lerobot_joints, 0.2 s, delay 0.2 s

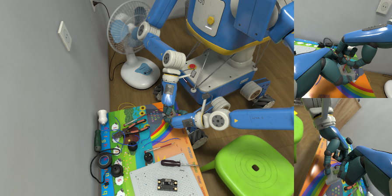R joints 36 13 -68 110 8 -72 39, 395 164 282, 14 5 -99, 66 74 13, 0, tips 18 40 107, 19 51 108, 6 45 63. L joints -6 69 -43 120 -1 -2 112, 387 167 263, 3 -82 -57, -100 -4 0, 25, tips 15 -19 124, 14 -73 125, 6 -45 63. Torso joints 180. Base. Camera 609 566 950, -20 -60 -77, -90 43 -11
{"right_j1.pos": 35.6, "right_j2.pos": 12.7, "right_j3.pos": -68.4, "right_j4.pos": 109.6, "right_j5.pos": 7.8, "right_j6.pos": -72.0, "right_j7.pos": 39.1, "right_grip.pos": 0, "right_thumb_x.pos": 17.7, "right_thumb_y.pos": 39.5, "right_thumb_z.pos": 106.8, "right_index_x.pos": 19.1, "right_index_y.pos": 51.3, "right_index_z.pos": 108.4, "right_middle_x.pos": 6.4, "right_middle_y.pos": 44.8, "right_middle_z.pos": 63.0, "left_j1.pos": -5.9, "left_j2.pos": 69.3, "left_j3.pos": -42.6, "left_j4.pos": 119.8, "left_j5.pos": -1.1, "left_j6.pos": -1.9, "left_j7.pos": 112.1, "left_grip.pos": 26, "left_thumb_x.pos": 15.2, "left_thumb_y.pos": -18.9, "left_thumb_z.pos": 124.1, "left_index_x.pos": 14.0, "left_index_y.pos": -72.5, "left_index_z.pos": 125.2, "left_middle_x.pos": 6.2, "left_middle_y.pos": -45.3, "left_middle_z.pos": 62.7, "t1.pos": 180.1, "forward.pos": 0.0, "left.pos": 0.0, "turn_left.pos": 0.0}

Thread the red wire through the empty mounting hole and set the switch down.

{"right_j1.pos": 33.5, "right_j2.pos": 15.8, "right_j3.pos": -62.4, "right_j4.pos": 108.1, "right_j5.pos": 21.7, "right_j6.pos": -63.5, "right_j7.pos": 37.4, "right_grip.pos": 0, "right_thumb_x.pos": 18.0, "right_thumb_y.pos": 44.5, "right_thumb_z.pos": 104.2, "right_index_x.pos": 19.7, "right_index_y.pos": 45.8, "right_index_z.pos": 105.1, "right_middle_x.pos": 6.4, "right_middle_y.pos": 44.9, "right_middle_z.pos": 62.9, "left_j1.pos": -5.8, "left_j2.pos": 69.4, "left_j3.pos": -42.6, "left_j4.pos": 119.8, "left_j5.pos": -1.1, "left_j6.pos": -2.0, "left_j7.pos": 112.1, "left_grip.pos": 11, "left_thumb_x.pos": 16.1, "left_thumb_y.pos": -29.9, "left_thumb_z.pos": 122.1, "left_index_x.pos": 17.0, "left_index_y.pos": -61.5, "left_index_z.pos": 123.2, "left_middle_x.pos": 6.2, "left_middle_y.pos": -45.4, "left_middle_z.pos": 62.8, "t1.pos": 180.1, "forward.pos": 0.0, "left.pos": 0.0, "turn_left.pos": 0.0}
